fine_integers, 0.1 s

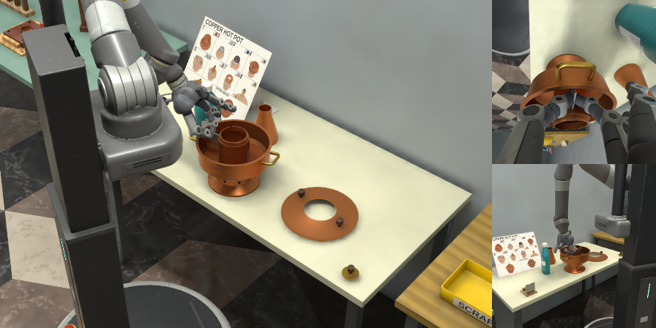R 354 260 161, 39 -30 -87, 74 66 11, 0, tips 0 -11 175, 30 100 175, 0 8 177, -30 107 171. Base. Camera -274 -1460 1546, 31 71 -64, 92 -40 0
35353,25961,16145,11056,23919,-1495,0,0,-1137,17497,3034,9975,17475,0,850,17747,-3034,10683,17109,0,0,0

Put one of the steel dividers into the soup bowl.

35359,25986,15034,11050,23930,-1468,0,0,510,16710,3034,9948,17490,0,-1935,16256,-3034,10811,17047,-14,0,0
